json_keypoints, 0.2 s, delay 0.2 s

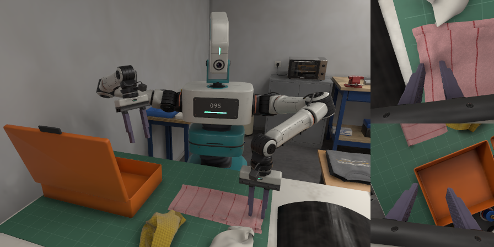R 369 -284 204, 16 21 -97, 78 -62 -1, 60. L 515 183 13, 0 0 -100, -18 -98 0, 31. Base. Camera 1317 96 629, -92 -19 -34, -19 98 -1
{"right": {"points": [349.9, -309.1, 319.5, 337.5, -259.4, 203.9, 400.2, -308.9, 203.5]}, "left": {"points": [515.6, 182.9, 133.4, 510.6, 157.8, 13.5, 519.7, 207.6, 13.4]}, "base": [0.0, 0.0, 0.000]}

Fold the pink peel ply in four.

{"right": {"points": [350.9, -308.9, 319.3, 338.3, -259.2, 203.7, 401.1, -308.8, 203.2]}, "left": {"points": [515.1, 183.7, 129.4, 510.5, 161.1, 9.5, 518.8, 206.0, 9.4]}, "base": [0.0, -0.1, 0.000]}
